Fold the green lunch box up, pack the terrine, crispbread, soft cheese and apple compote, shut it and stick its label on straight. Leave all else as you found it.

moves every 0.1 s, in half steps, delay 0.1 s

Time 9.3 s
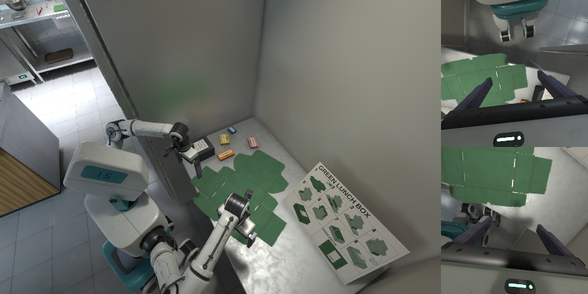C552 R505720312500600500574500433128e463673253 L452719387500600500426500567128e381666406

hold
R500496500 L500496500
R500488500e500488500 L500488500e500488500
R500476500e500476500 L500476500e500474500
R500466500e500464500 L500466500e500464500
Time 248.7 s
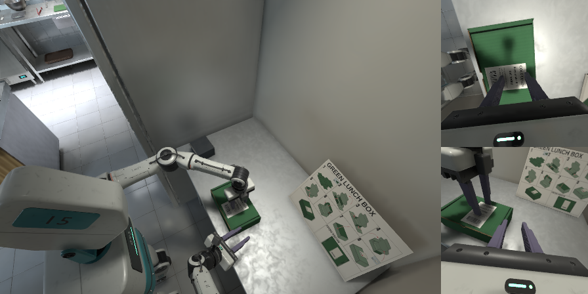C552 R515738316565553554565499424040e495653227 L511748354501600501590499544057e438677373

L494462498e492470504
L485444493
L476424488
L473416487
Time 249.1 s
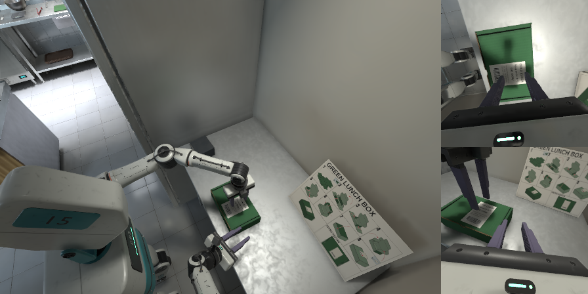C552 R515737316565553554565499424040e495653227 L510739354501600501590499544057e437671374

L475420488
L478434489
L487462494
hold
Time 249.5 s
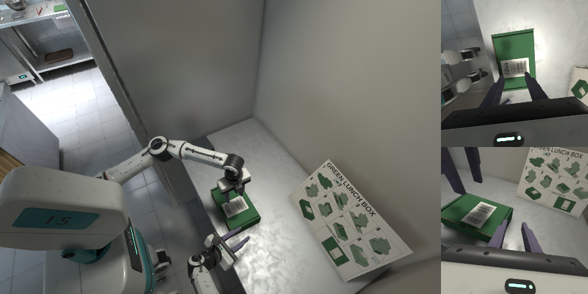C552 R515737316565553554565499424040e495653227 L504722351501600501590499544057e434663377

hold
hold
R500470500e497496476
R500442500e494494454
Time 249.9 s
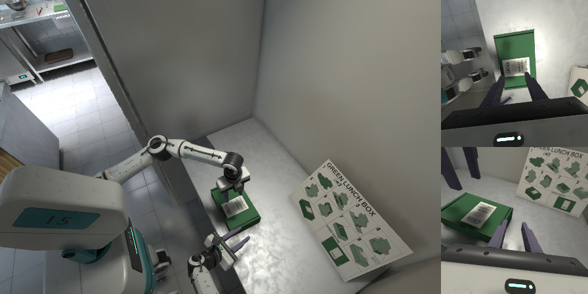C552 R515737316565553554565499424040e495653227 L504720351501600501590499544057e434662377

R500432500e491496449
R500438500e491500455
R500462500e496504473
R500488500e499502491
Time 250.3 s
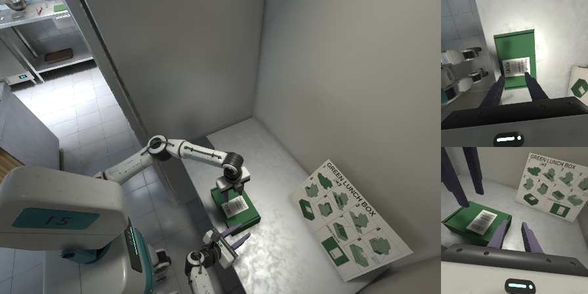C552 R514724316565553554565499424040e493652217 L504720351501600501590499544057e434662377

hold
hold
hold
hold
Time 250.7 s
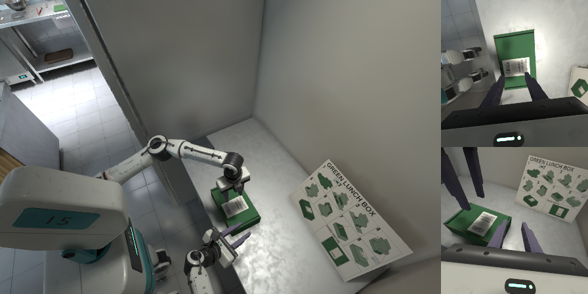C552 R515722316565553554565499424040e493652216 L504720351501600501590499544057e434662376

R500500500
hold
hold
hold
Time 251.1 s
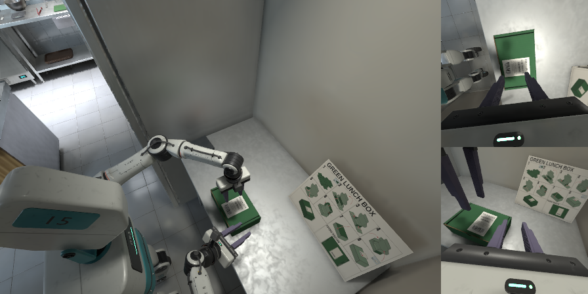C552 R514722316565553554565499424040e493652216 L504720351501600501590499544057e434662376

hold
hold
hold
hold
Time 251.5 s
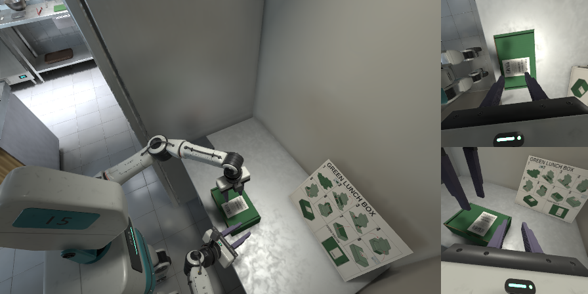C552 R514722316565553554565499424040e493652216 L504720351501600501590499544057e434662376

done
